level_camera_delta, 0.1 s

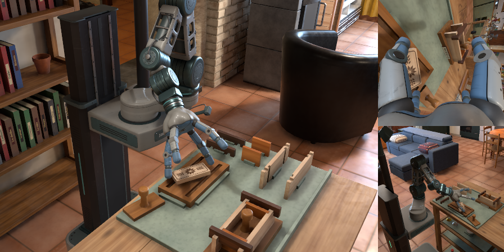R 32 678 943, 37 59 -72, -51 -52 -68, 160, tips 0 -98 155, 98 0 156, 0 97 155, -98 0 156. Base. Camera 803, 1 51 86, 100 -2 0

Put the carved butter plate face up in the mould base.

R500510501t500501501i499500500m500500501r500500500 B500500500
